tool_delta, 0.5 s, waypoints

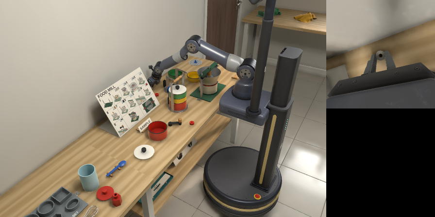R -159 1154 1890, -36 88 30, 63 0 78, 27. Base. Camera 1182, -3 59 81, 100 5 0

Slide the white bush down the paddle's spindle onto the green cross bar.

R539505409503500495473 B500500500
